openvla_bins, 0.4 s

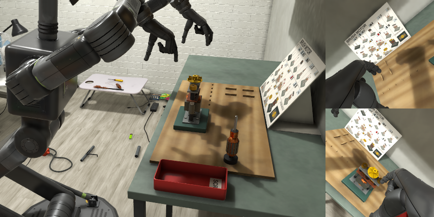R -2 -177 1111, -2 90 44, 100 3 -1, 63, tips 15 -8 124, 15 95 126, 6 44 75, -10 40 66, -22 39 60. L 144 -291 1382, -2 90 44, -97 -11 19, 92, tips 15 8 124, 24 -98 126, 6 -102 125, -10 -40 67, -21 -39 60. Base. Camera 601, 2 -90 -44

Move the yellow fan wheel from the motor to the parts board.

177 143 142 129 147 136 111 128 134 128 128 117 128 128 128 128 128 128 128 128 128 128 128 128 128 128 128 128 142 128 114 128 128 139 128 128 140 128 128 128 128 128 128 128 128 128 128
